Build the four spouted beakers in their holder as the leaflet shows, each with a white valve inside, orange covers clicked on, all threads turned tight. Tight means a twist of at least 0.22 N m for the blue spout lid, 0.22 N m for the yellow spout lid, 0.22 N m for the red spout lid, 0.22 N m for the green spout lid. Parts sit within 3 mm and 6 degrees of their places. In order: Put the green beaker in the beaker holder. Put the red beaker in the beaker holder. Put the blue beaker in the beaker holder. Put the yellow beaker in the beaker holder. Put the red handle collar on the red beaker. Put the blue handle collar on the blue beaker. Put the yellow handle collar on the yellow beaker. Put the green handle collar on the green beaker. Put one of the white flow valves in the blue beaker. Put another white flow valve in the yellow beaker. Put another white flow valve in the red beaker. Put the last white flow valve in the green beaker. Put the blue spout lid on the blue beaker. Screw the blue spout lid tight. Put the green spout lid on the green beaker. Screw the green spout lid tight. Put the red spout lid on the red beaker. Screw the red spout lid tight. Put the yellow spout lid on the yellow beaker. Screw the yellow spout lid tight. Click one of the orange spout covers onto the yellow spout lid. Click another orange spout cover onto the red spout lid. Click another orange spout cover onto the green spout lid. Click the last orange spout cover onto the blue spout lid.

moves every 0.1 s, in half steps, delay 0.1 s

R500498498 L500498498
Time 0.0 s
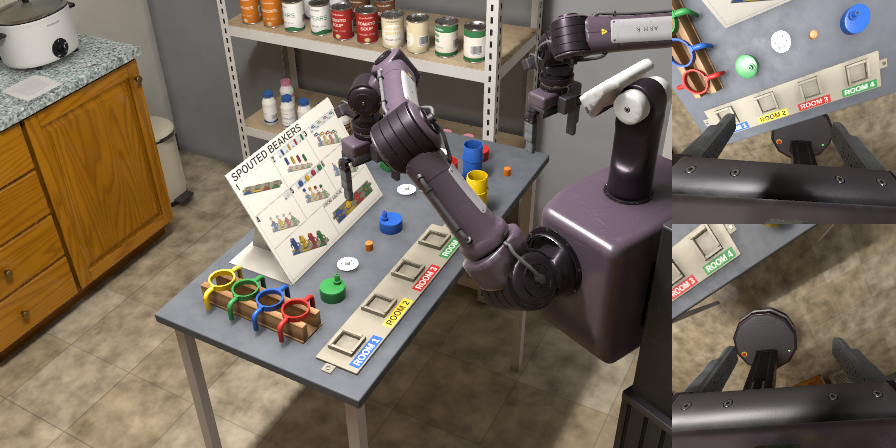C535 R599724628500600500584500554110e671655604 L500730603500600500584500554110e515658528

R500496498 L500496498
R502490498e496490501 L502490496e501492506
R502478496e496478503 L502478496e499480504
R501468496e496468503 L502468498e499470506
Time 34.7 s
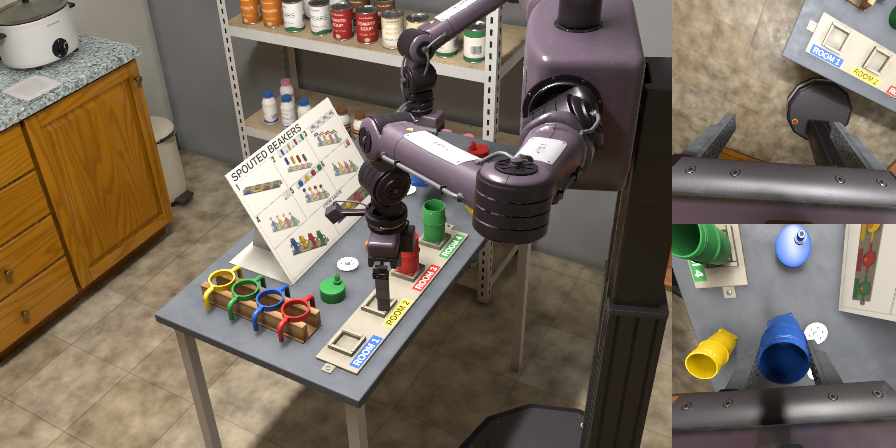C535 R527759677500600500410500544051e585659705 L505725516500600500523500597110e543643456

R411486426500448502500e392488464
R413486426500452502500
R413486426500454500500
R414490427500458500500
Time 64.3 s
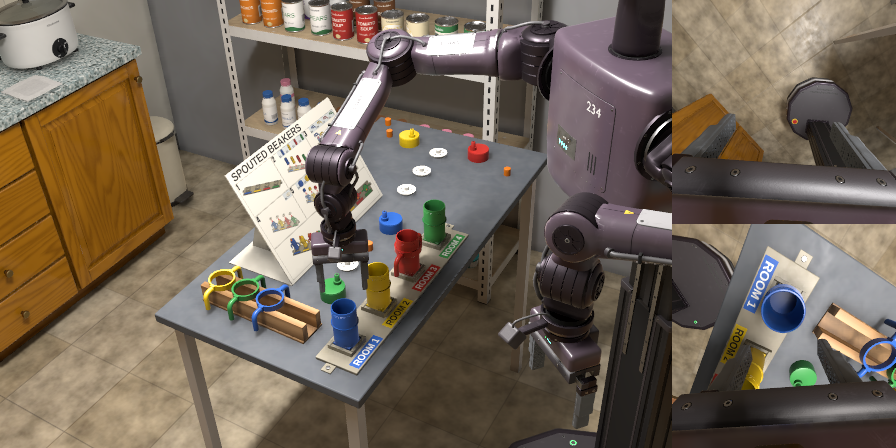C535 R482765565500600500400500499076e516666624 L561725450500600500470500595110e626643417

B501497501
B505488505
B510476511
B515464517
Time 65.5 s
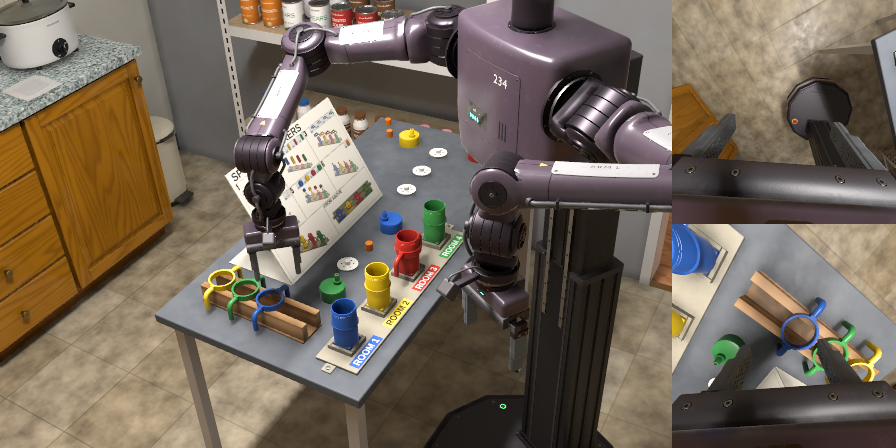C535 R445765581500600500401500484076e473666643 L541725479500600500456500590110e611643454

B508481509
hold
hold
hold
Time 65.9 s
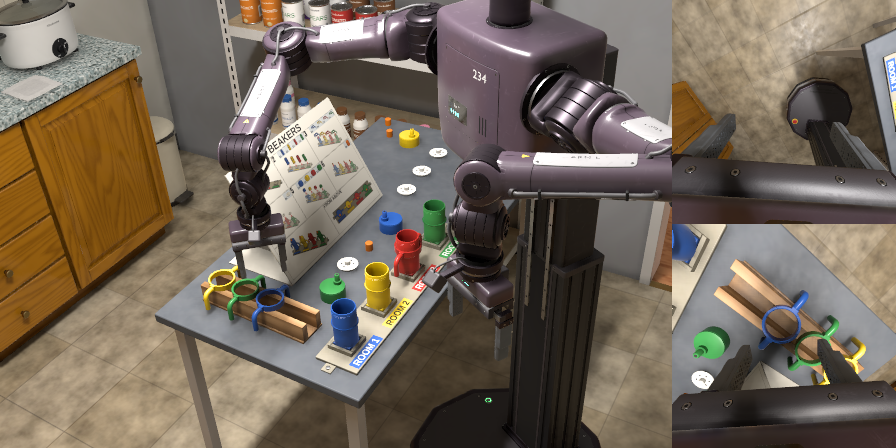C535 R440766583500600500402500482076e463666646 L538725483500600500454500589110e608644462

hold
hold
hold
hold
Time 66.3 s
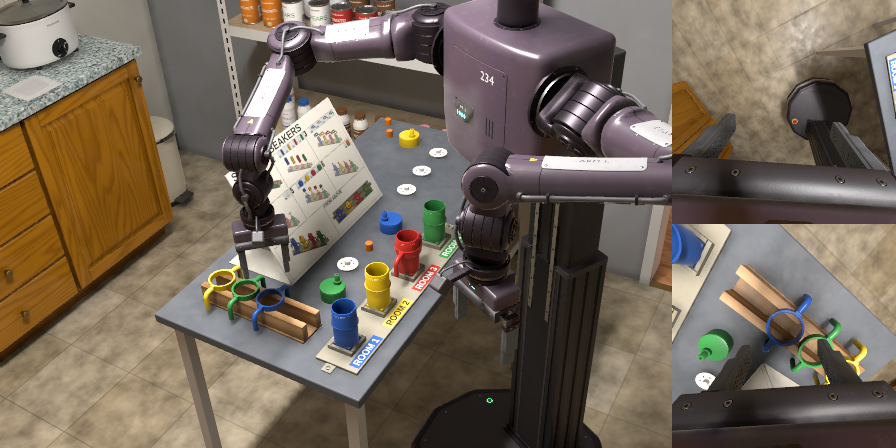C535 R441765582500600500402500482076e464666645 L539725482500600500454500589110e608643461

hold
hold
hold
hold
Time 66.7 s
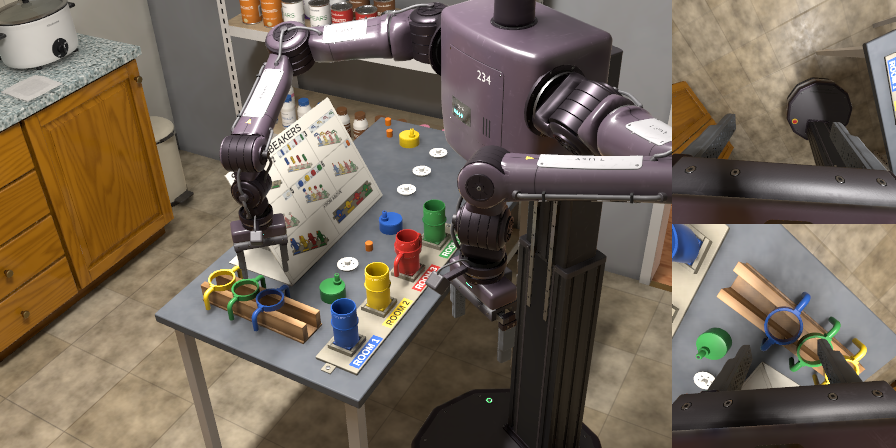C535 R441765582500600500402500482076e464666646 L539725482500600500454500589110e608643461

hold
hold
hold
hold
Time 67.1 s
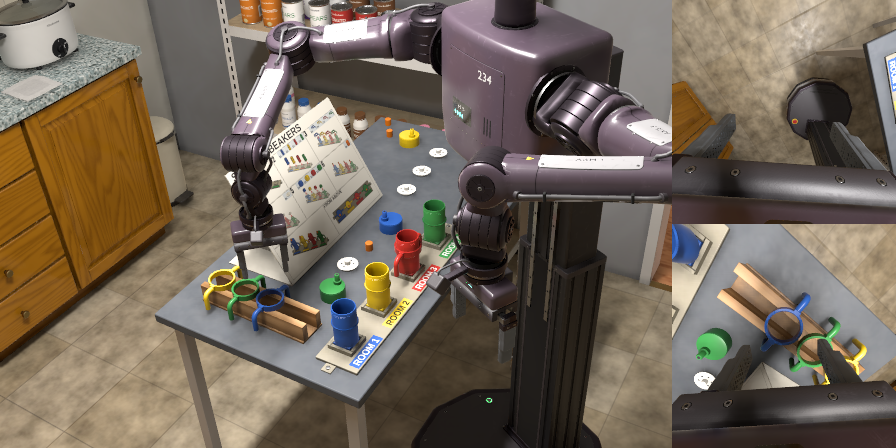C535 R440765582500600500402500482076e464666646 L539725482500600500454500589110e608643461

R502522500
R502546500
R502568498
R502578498
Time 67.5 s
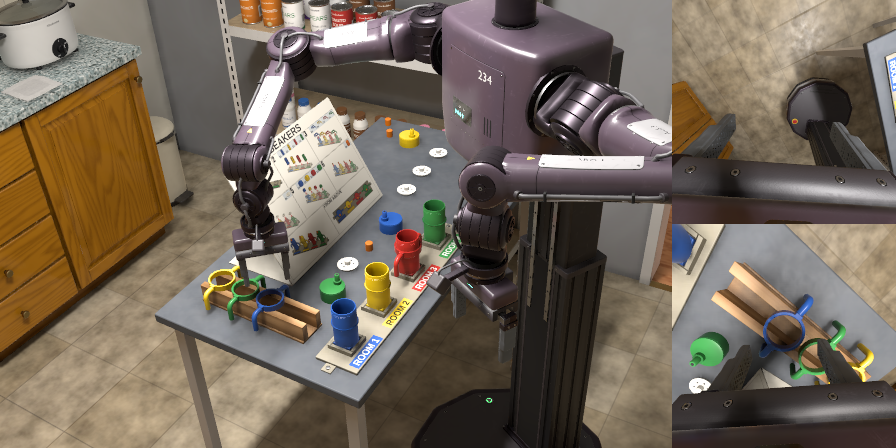C535 R441774582500600500402500482076e464670643 L539725482500600500454500589110e608643461

R502566500
R502540502
R502518502
hold
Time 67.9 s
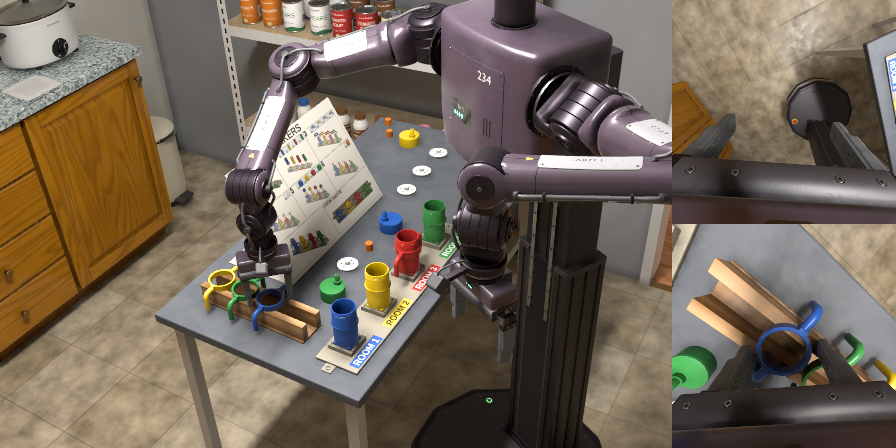C535 R441785581500600500402500482076e465676640 L539725482500600500454500589110e608643461

hold
R502498502500498500480
hold
hold
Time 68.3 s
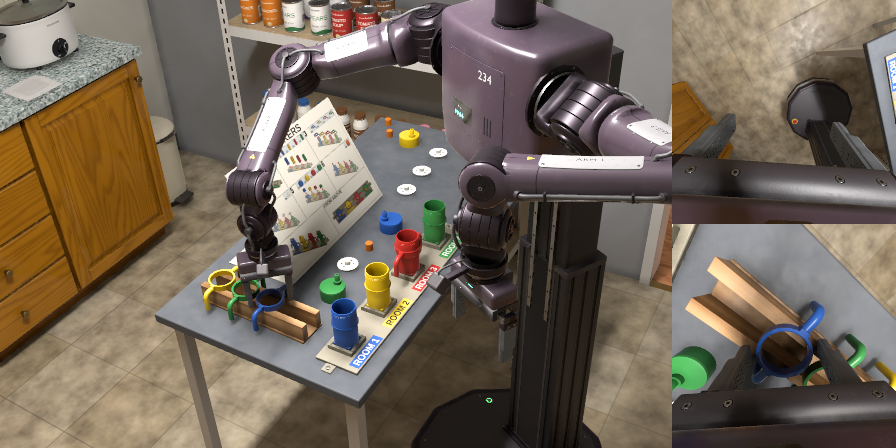C535 R441785581500600500402500481070e465676640 L539725482500600500454500589110e608643461

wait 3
R502498502500500500494
hold
hold
R500476502
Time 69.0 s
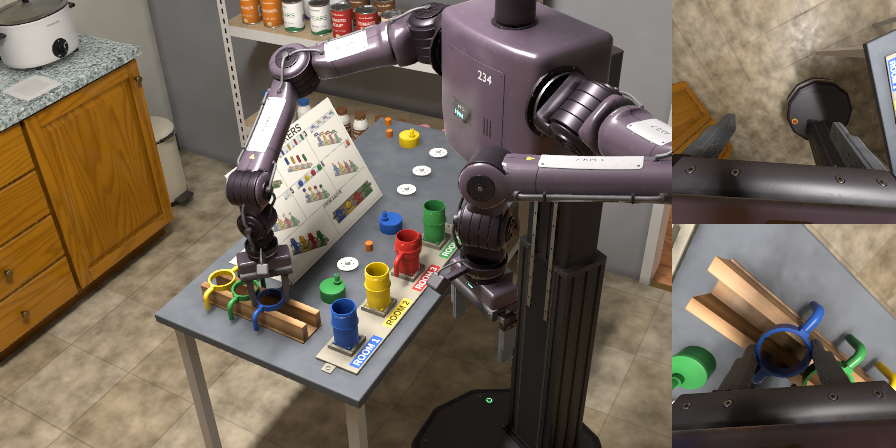C535 R441785581500600500402500481061e465676640 L539725482500600500454500589110e608643461

R502450500
R504422501500494500500e494458515
R506406499500480500500e494448515
R515412494500452500500e495450507
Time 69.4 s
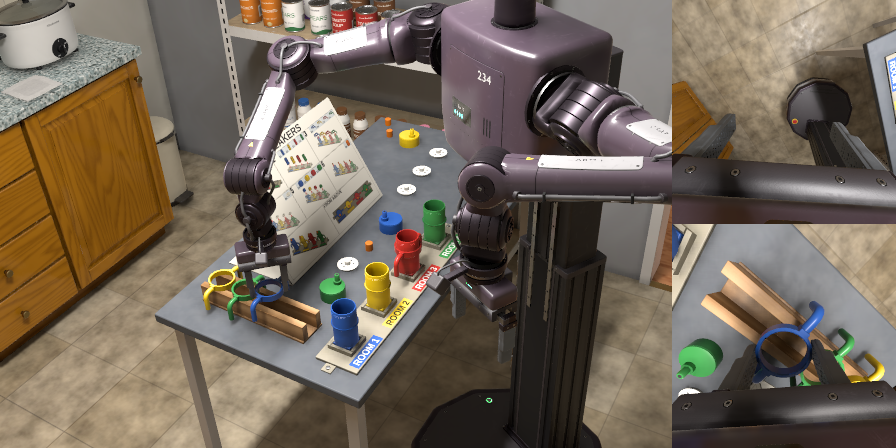C535 R441775581500600500402500479061e464671643 L539725482500600500454500589110e608643461

R526430487500428500500
R535448480500416500500
R539462477500414500500
R541472475500414500500
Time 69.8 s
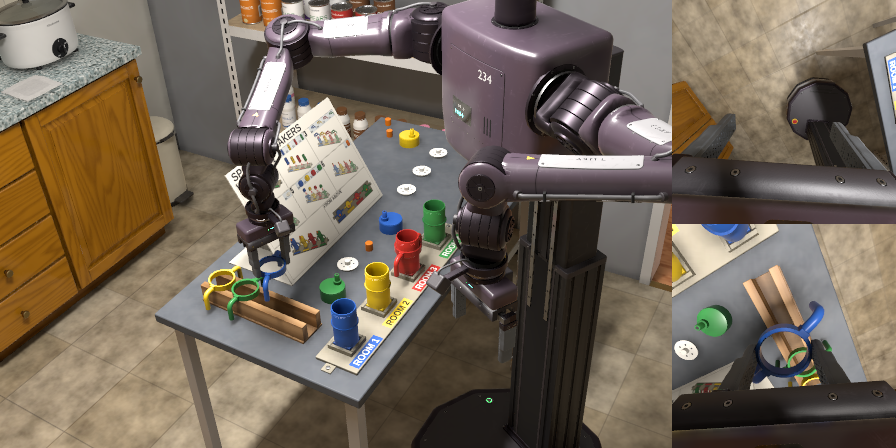C535 R447758577499600500429499430061e463660644 L539725482500600500454500589110e608643461

R543478475500412500500e497474475
R543484475500412500500
R541486475500414500500
R543490477500414498500
